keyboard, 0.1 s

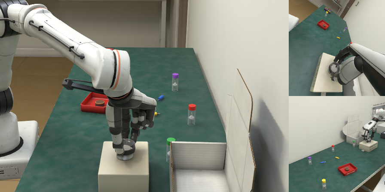R -48 559 975, 0 100 0, 31 0 95, 46, tips 21 33 176, 33 101 178, 9 101 178, -14 60 79, -31 60 72. Camera 1472, 0 40 92, 100 -1 0

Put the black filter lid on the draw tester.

> f3 s1 x15
